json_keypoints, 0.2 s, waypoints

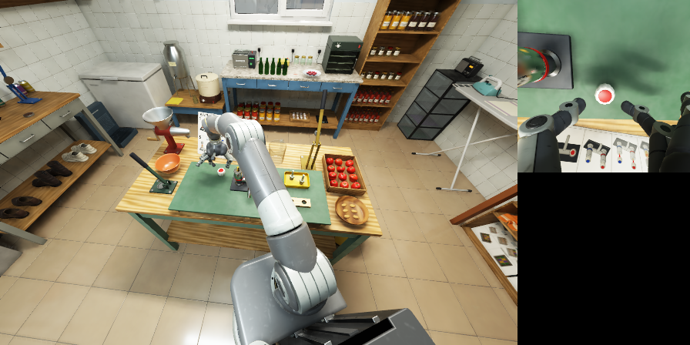R 771 116 140, 1 3 -100, 42 91 3, 62, tips 0 -44 175, 30 124 157, 0 41 178, -30 125 157. Base. Head -19 49. Camera 14 132 896, 62 -21 -75, -33 -94 0
{"arm": {"points": [770.6, 111.7, 259.9, 754.1, 78.6, 138.6, 788.5, 152.5, 141.2], "thumb": [0.0, -43.7, 175.4], "index": [30.3, 124.3, 156.8], "middle": [0.0, 41.1, 177.8], "ring": [-30.3, 124.6, 157.0]}, "base": [0.0, 0.0, 0.000], "head": [-0.334, 0.855]}

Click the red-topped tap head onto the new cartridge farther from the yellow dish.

{"arm": {"points": [774.3, 115.3, 231.8, 759.4, 81.6, 110.3, 793.0, 157.3, 113.4], "thumb": [0.0, -44.1, 175.5], "index": [30.3, 123.8, 157.5], "middle": [0.0, 41.5, 177.9], "ring": [-30.3, 124.9, 156.7]}, "base": [0.1, 0.0, 0.000], "head": [-0.316, 0.867]}
